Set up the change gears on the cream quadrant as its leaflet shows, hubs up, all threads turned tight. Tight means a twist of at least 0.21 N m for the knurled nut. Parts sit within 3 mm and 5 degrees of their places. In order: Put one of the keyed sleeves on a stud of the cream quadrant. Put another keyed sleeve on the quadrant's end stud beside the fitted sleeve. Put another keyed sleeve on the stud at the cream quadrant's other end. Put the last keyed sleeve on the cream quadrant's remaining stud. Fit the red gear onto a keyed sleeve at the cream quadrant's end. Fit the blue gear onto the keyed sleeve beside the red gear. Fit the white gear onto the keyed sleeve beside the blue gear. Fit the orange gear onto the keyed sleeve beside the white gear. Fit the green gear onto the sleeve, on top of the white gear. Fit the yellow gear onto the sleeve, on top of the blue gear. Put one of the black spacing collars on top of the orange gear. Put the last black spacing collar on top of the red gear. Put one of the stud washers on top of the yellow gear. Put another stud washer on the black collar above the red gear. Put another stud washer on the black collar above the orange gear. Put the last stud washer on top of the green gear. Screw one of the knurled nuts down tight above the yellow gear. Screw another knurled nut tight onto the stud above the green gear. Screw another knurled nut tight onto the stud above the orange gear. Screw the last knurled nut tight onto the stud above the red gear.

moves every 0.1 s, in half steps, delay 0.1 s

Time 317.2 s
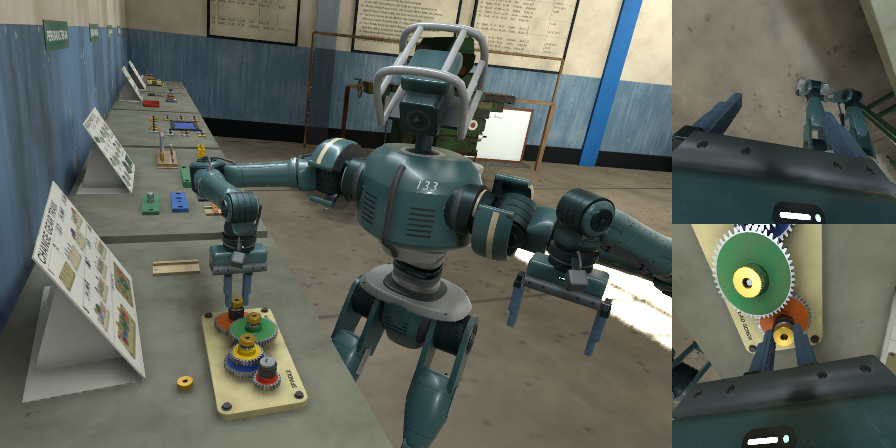C520 R459633477500600500402500479025e426583545 L596602419500600500417500556110e661577440

R500500500498600500500
R500500500498598500500
R500500500500590500500
R500500500500580500500
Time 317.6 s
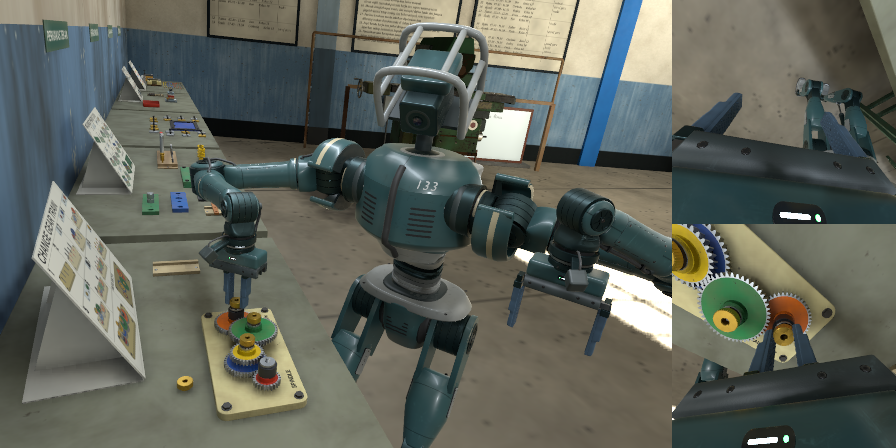C520 R459633477500600500413500549025e427584545 L596602419500600500417500556110e661577440

R500500500500568500500e500498500
R500500500500550500500
R500500500500526500500
R500500500500486500500 L500500500
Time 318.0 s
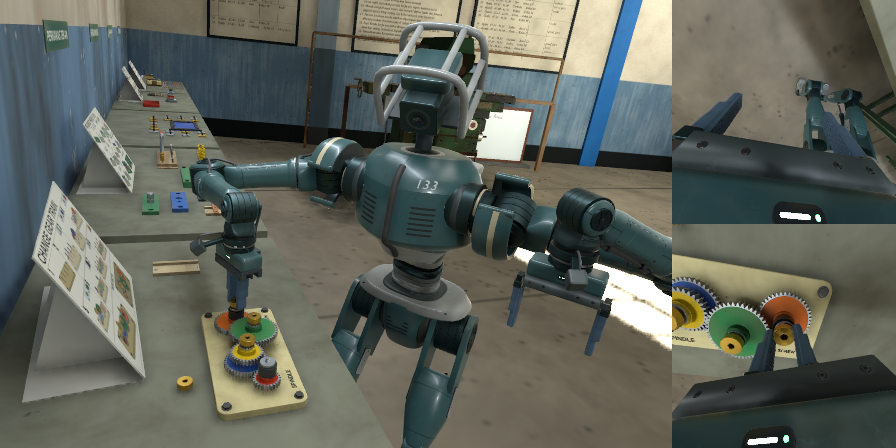C520 R459633477500600500435500576025e427584545 L596602419500600500417500556110e661577440

hold
hold
hold
hold
R500500500500518500500
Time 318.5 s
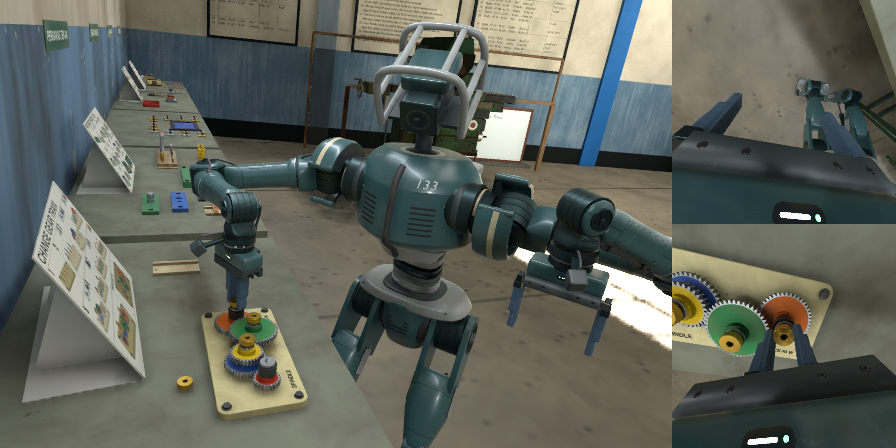C520 R459633477500600500430500571025e427584545 L596602419500600500417500556110e661577440

R500502500500538500500
R500502500500548500500
R500502500500548500500
R500502500500534500500
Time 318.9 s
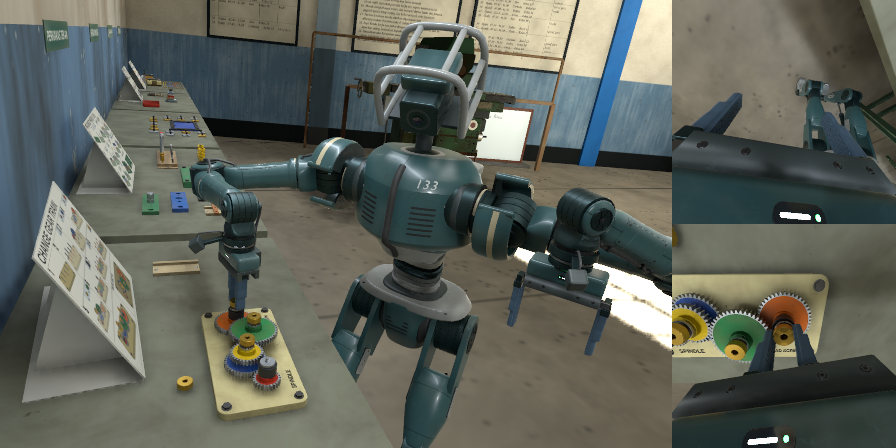C520 R459633477500600500450500586026e427585545 L596602419500600500417500556110e661577440

hold
hold
R500500500500502500512
hold
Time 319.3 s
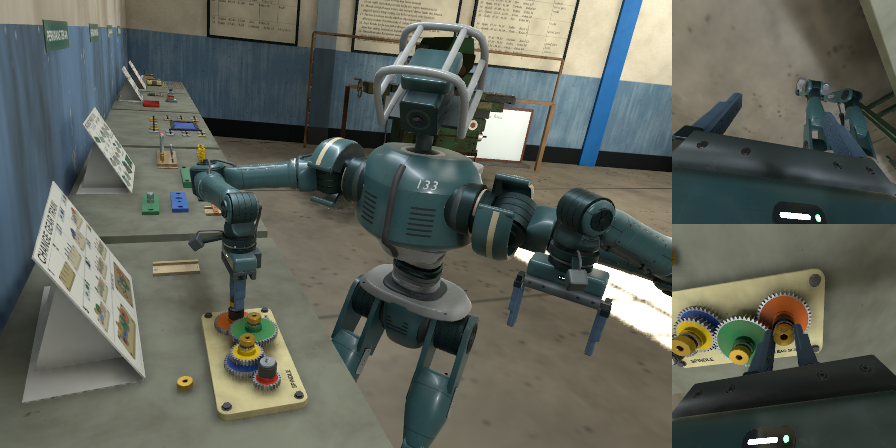C520 R459633477500600500458500591029e427585545 L596602419500600500417500556110e661577440

hold
hold
R500496498500500500508
R499480494500496500500
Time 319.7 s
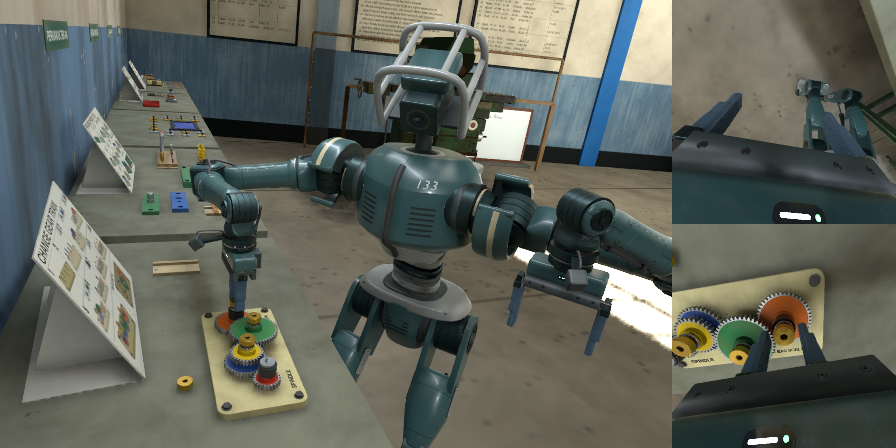C520 R459633477500600500459500591047e427585545 L596602419500600500417500556110e661577440

R496462486500486500500
R488462463500462500500
R480474436500440500500
R476488427502430500500
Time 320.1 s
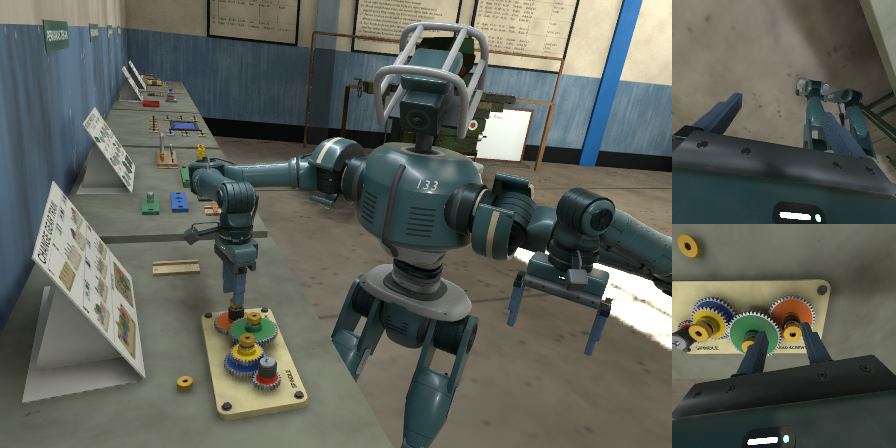C520 R456626469500600500436500577047e427582538 L596602419500600500417500556110e661577440

R478496429500426500500
R479498430498424500500
R477500435498426500500
R479506434500426500500
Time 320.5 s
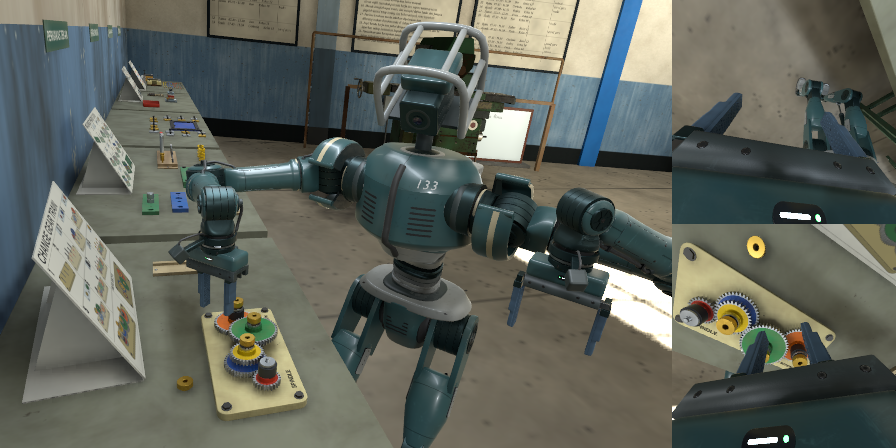C520 R451625453500600500405500530047e430582525 L596602419500600500417500556110e661577440

R479512434500426500500
R479520434498426502500
R480528438498428502500
R481544442498430500500
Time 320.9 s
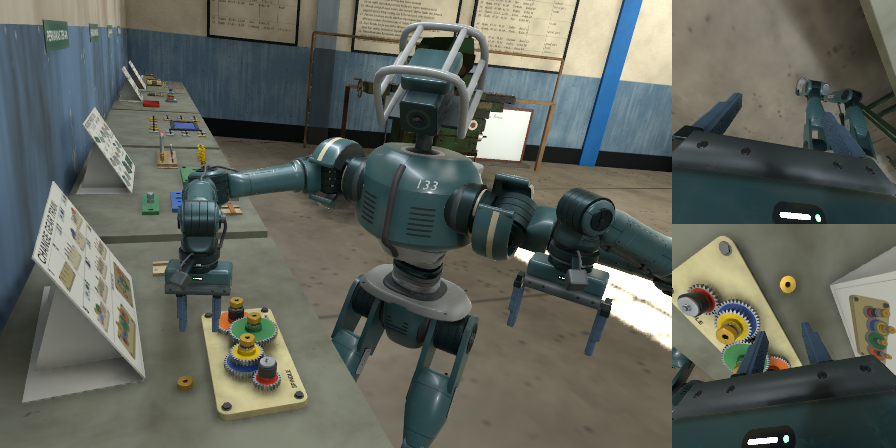C520 R447628441500600500402500481047e434582516 L596602419500600500417500556110e661577440

R482554448498436500500
R486550462498456500500
R492540475498476500500
R496522488
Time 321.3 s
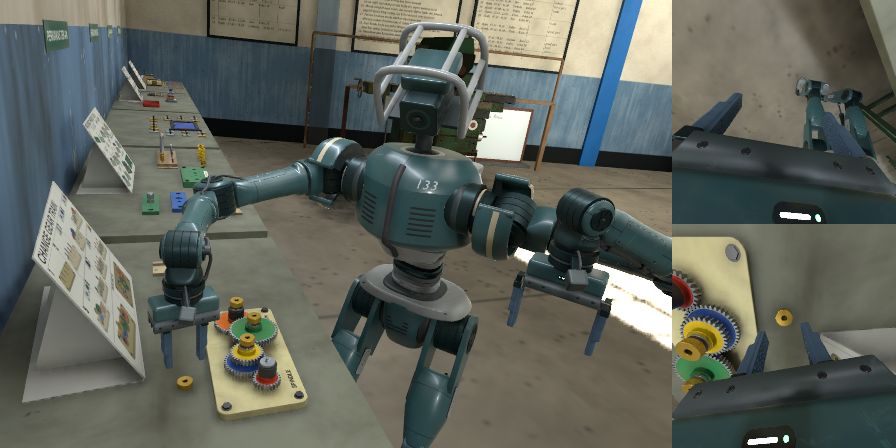C520 R444639430500600500418500443047e440585506 L596602419500600500417500556110e661577440

R499508496
R500502500500500500500
R500500500
hold
R500502500
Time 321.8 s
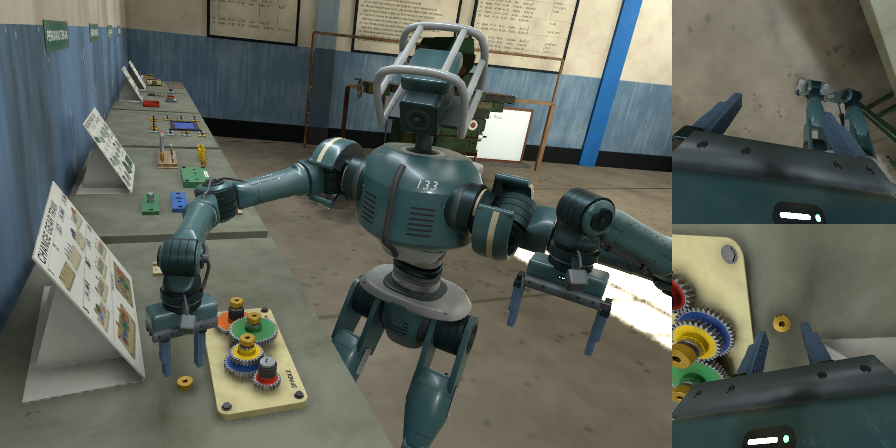C520 R444640430500600500418500442047e440585506 L596602419500600500417500556110e661577440

R504522501500502502500
R506540501
R504542501500502500500
R502536500500502500469
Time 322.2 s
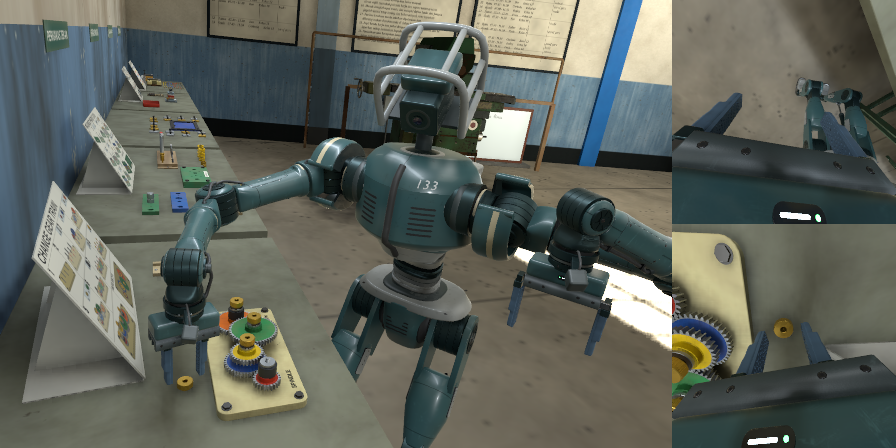C520 R445646430499600500418499443047e441587506 L596602419500600500417500556110e661577440

R500520500
R500506500
hold
hold
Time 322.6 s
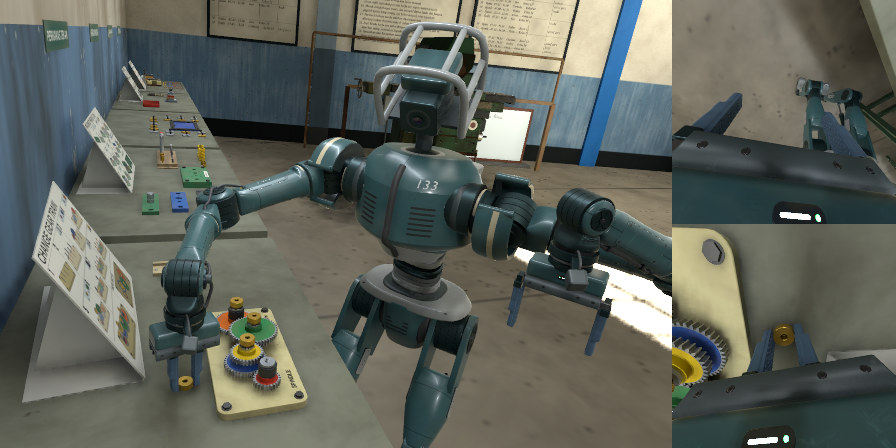C520 R445650430499600500417499444026e441590505 L596602419500600500417500556110e661577440

hold
R500496500
R500480500500496500500
R504458499500486500500
R522442500500466500500
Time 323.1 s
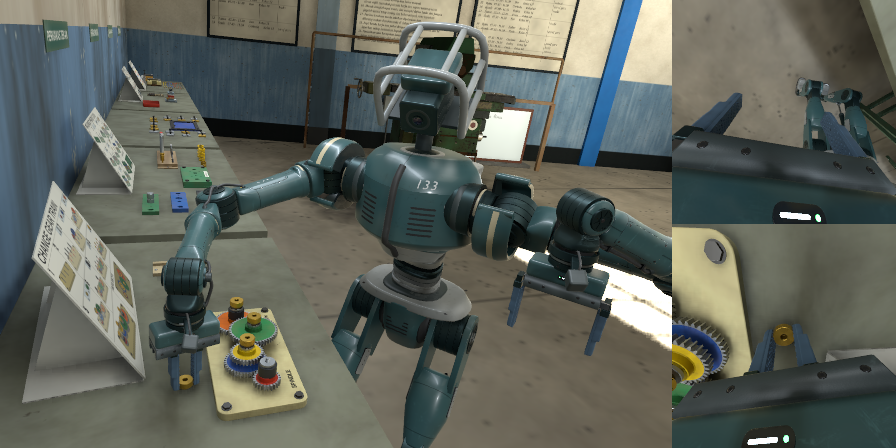C520 R445647430499600500419499442025e441588506 L596602419500600500417500556110e661577440

R543434501500448498500
R555436503500438498500
R561444502500434500500
R567452503502432500500
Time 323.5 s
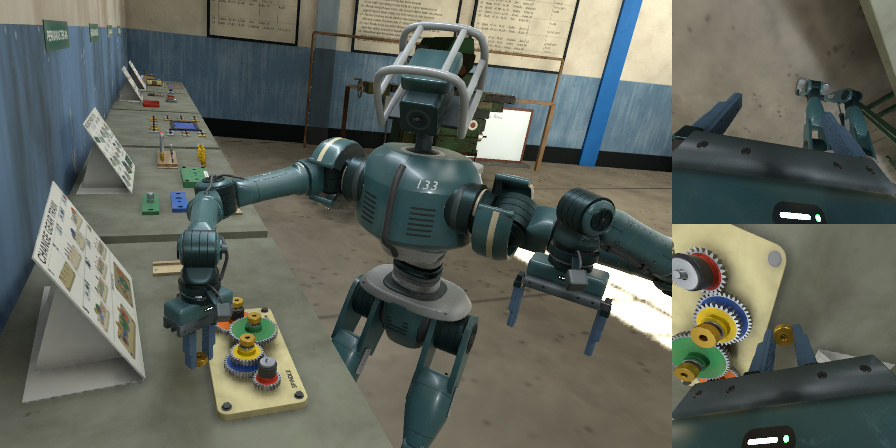C520 R453635430500600499443499418025e440583505 L596602419500600500417500556110e661577440

R573458502502432500500
R580470503500436500500
R578484504500446500500
R561498502500466500500
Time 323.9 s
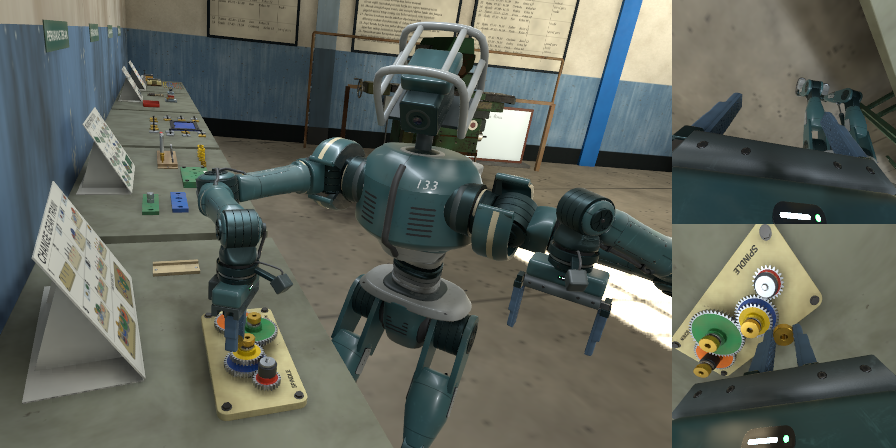C520 R471625431500600499496499400025e443579501 L596602419500600500417500556110e661577440

R541508502500486500500
R523508502
hold
R500500500500500498500
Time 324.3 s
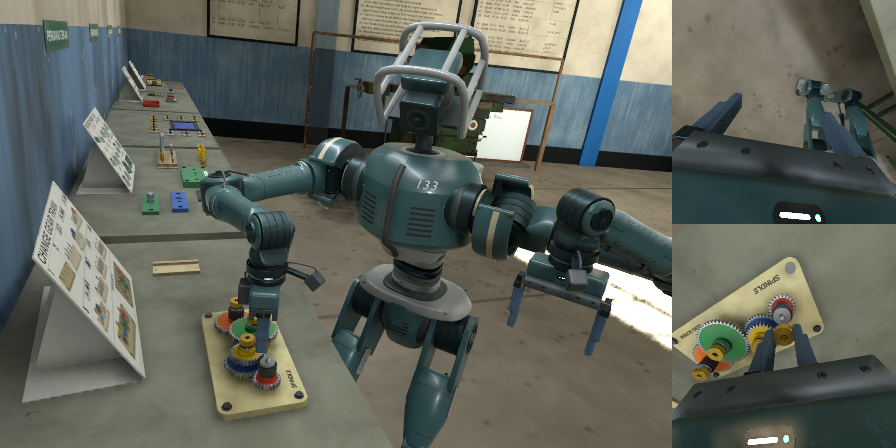C520 R479626432499600499507499400025e445579499 L596602419500600500417500556110e661577440

hold
hold
R500500500
R502504500502500502500
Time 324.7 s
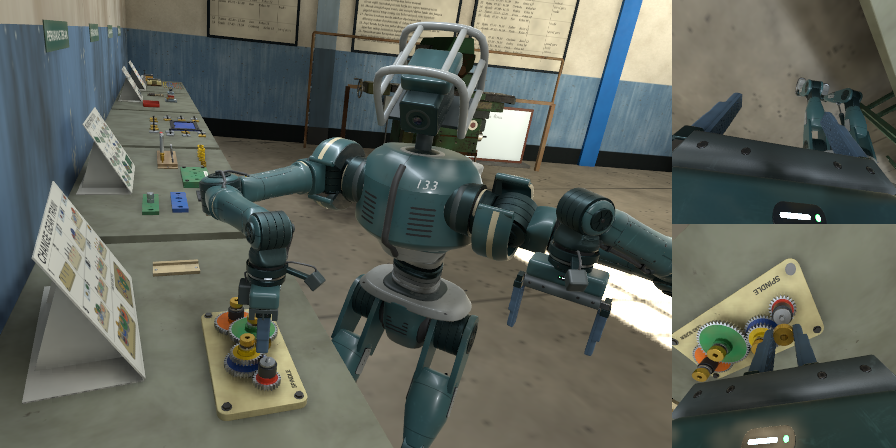C520 R479626432500600499507499400025e444579499 L596602419500600500417500556110e661577440

R506506499503500504500
R506508501
R506508501
R506508501
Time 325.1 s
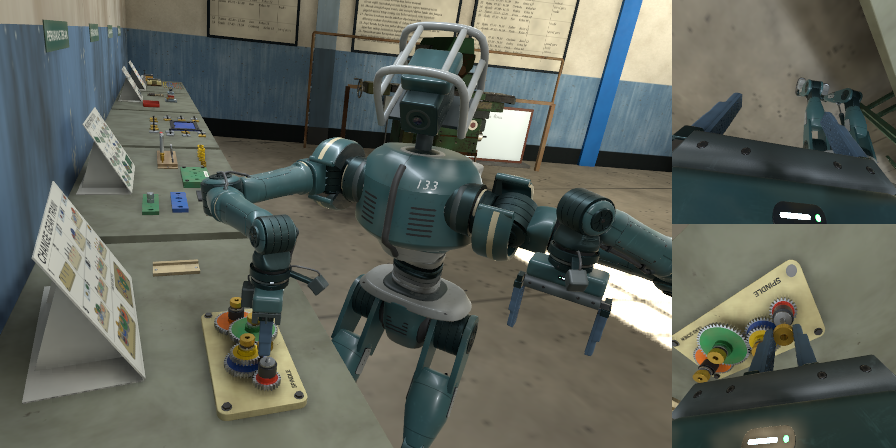C520 R480628432499600500507500400025e445580498 L596602419500600500417500556110e661577440

R508508499
R506508499
R504508501
R502510502
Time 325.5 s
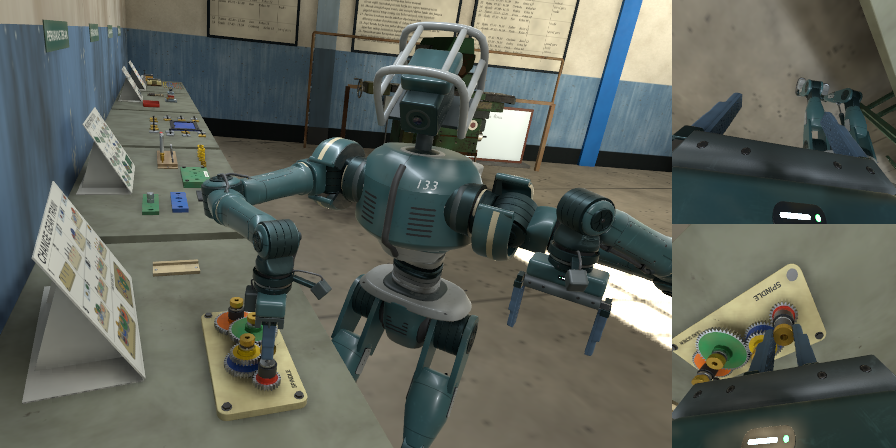C520 R481630432499600500508500400025e446581498 L596602419500600500417500556110e661577440

R500510500
R500510500
R500510500
hold
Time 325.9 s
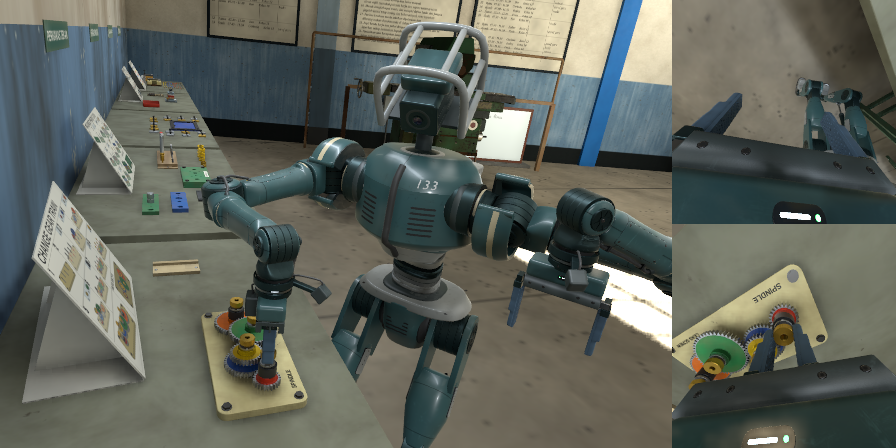C520 R481632432499600500507500400025e446582498 L596602419500600500417500556110e661577440

R500500500
hold
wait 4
R500500500500550500500
R500500500500600500500
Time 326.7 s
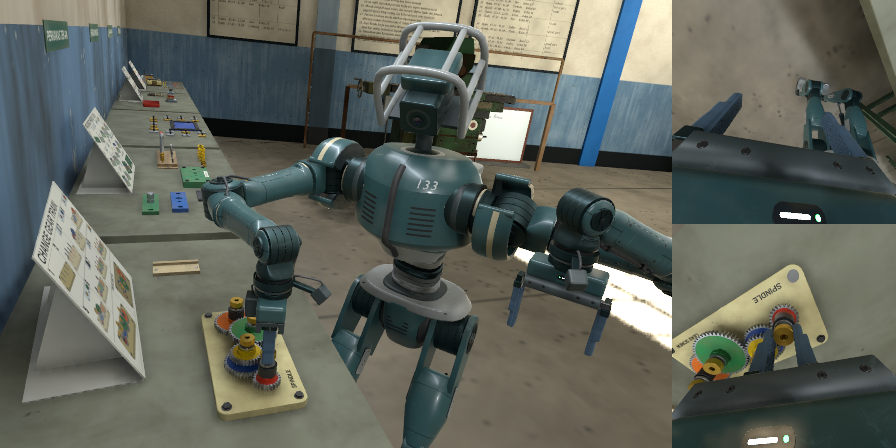C520 R481632432499600500492500400025e446582498 L596602419500600500417500556110e661577440

R500500500500616500500
R500500500500616500500
R500500500500616500500
R500500500500616500500
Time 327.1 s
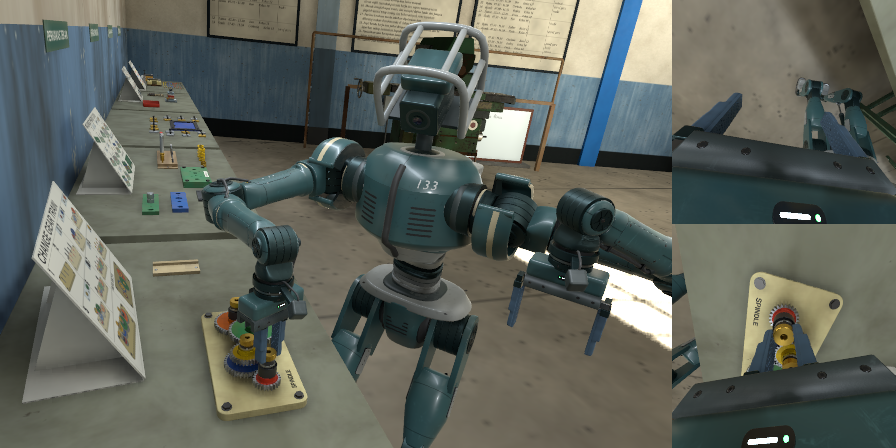C520 R481632432500600501418500442025e446584498 L596602419500600500417500556110e661577440

R500500500500618500500
R500500500500618500500
R500500500500616500500
R500500500500616500500
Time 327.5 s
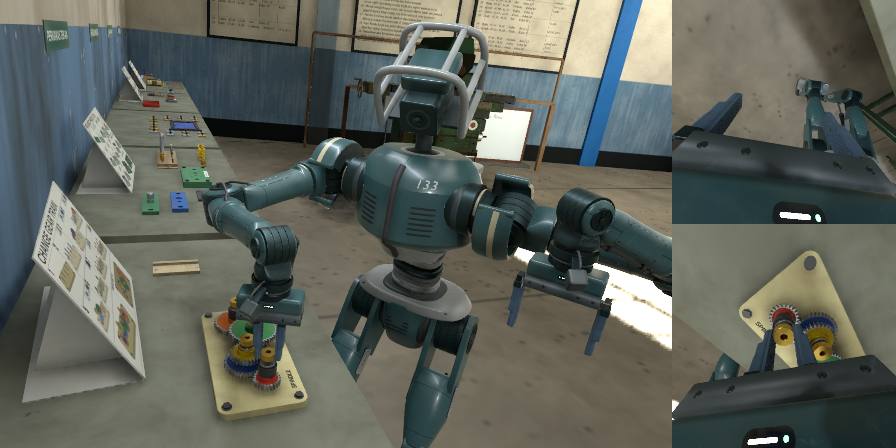C520 R482632432501600501401501517025e446585498 L596602419500600500417500556110e661577440

R500500500500618500500
R500500500500618500500
R500500500498618500500
R500500500498616500500
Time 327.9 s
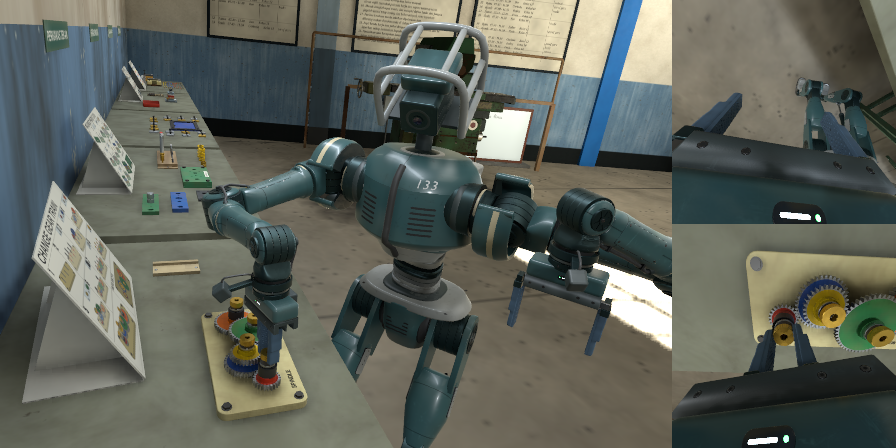C520 R482632432502600500462501592025e446588499 L596602419500600500417500556110e661577440

R500500500500616500500
R498500500500618500500
R498500500498618500500
R498500500498608500500
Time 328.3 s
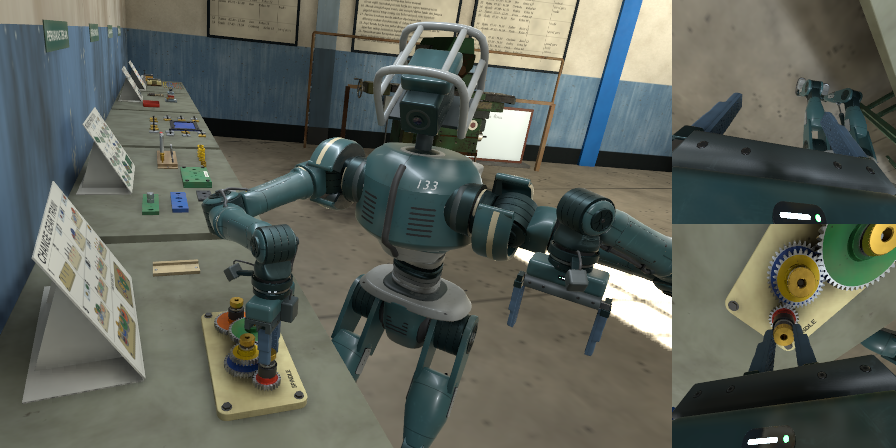C520 R482632432501600498547501588025e447590499 L596602419500600500417500556110e661577440

R500498500498568500500
R500496500
hold
hold
